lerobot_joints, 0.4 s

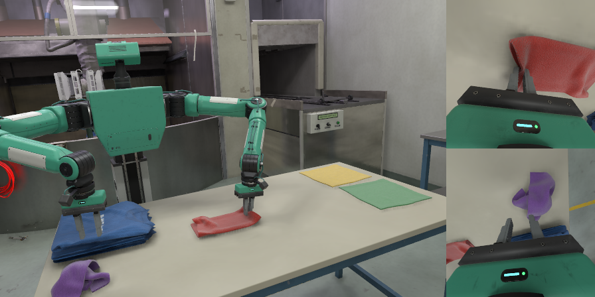R joints 90 41 -102 88 -89 78 -118, 652 -252 967, -1 0 -100, -28 -96 0, 36. L joints 81 55 -111 95 87 -58 34, 562 339 827, -2 -11 -99, -10 -99 11, 11. Torso joints 701. Base. Camera 1546 -249 1383, -87 44 -23, 46 88 -7
{"right_j1.pos": 89.9, "right_j2.pos": 41.4, "right_j3.pos": -102.2, "right_j4.pos": 87.5, "right_j5.pos": -89.2, "right_j6.pos": 77.9, "right_j7.pos": -117.8, "right_grip.pos": 33, "left_j1.pos": 80.8, "left_j2.pos": 55.2, "left_j3.pos": -111.5, "left_j4.pos": 94.9, "left_j5.pos": 87.4, "left_j6.pos": -58.0, "left_j7.pos": 33.9, "left_grip.pos": 10, "t1.pos": 701.1, "forward.pos": 0.0, "left.pos": 0.0, "turn_left.pos": 0.0}

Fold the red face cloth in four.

{"right_j1.pos": 89.9, "right_j2.pos": 41.4, "right_j3.pos": -102.2, "right_j4.pos": 87.4, "right_j5.pos": -89.2, "right_j6.pos": 77.9, "right_j7.pos": -117.8, "right_grip.pos": 33, "left_j1.pos": 85.7, "left_j2.pos": 51.6, "left_j3.pos": -112.8, "left_j4.pos": 100.8, "left_j5.pos": 80.0, "left_j6.pos": -66.9, "left_j7.pos": 46.4, "left_grip.pos": 7, "t1.pos": 701.3, "forward.pos": -0.2, "left.pos": 0.1, "turn_left.pos": 0.0}
